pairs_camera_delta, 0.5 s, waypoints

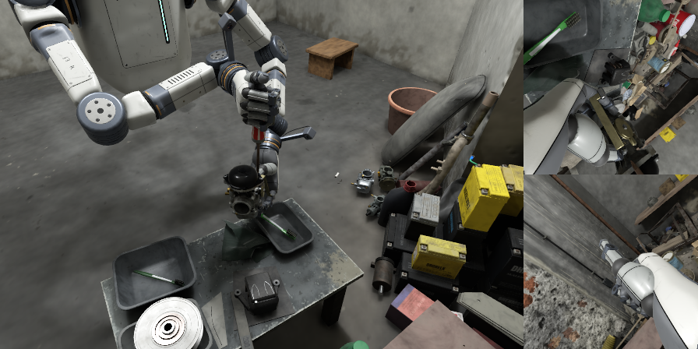R 56 -128 587, 93 26 -27, -38 59 -72, 0, tips 67 94 80, 22 41 70, 5 41 71, -11 37 69, -29 45 73. L -11 48 746, -35 43 -83, -14 -90 -41, 49, tips 12 -13 125, 23 -69 125, 5 -86 126, -17 -84 121, -26 -73 109. Camera 916, -2 -77 -64

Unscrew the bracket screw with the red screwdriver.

R: position x=-2 y=+6 z=-2 rotation rx=+0.1 ry=+3.7 rz=+2.4 thumb thumb_x=-2 thumb_y=+1 thumb_z=+0 index index_x=+0 index_y=+2 index_z=-3 middle middle_x=+0 middle_y=+2 middle_z=-4 ring ring_x=+0 ring_y=+1 ring_z=-4 little little_x=+0 little_y=+0 little_z=-1 | L: position x=+1 y=-2 z=-3 rotation rx=-0.5 ry=-1.9 rz=-0.8 grip=-14 thumb thumb_x=+3 thumb_y=-27 thumb_z=-5 index index_x=-2 index_y=+14 index_z=-4 middle middle_x=-1 middle_y=+17 middle_z=-4 ring ring_x=+6 ring_y=+8 ring_z=-1 little little_x=-6 little_y=+1 little_z=+0
